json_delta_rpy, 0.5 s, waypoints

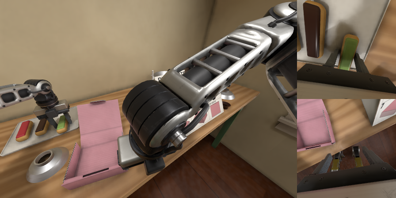R 262 -36 131, 22 3 -97, 12 -99 0, 95. L 564 347 20, 0 0 -100, 34 -94 0, 49. Base. Camera 127 -17 415, 81 -16 -56, -19 -98 0

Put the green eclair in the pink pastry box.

{"left": {"grip": 0.37}}
